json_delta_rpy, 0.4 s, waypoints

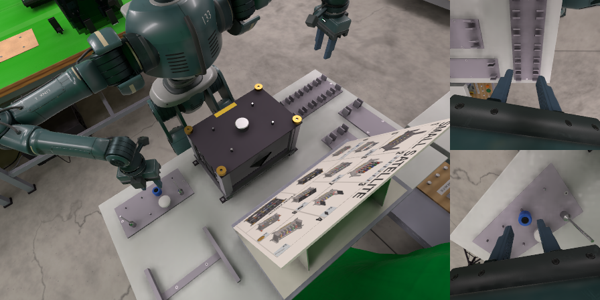R 289 -328 68, 0 0 -100, 50 87 0, 42. L 320 352 237, 0 0 -100, -97 23 0, 42. Base. Camera 731 -255 763, -49 23 -84, 57 81 -11

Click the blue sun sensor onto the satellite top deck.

{"right": {"position": {"x": -0.1, "y": -0.1, "z": -46.2}}, "left": {"position": {"x": 0.1, "y": -0.1, "z": 0.0}}}
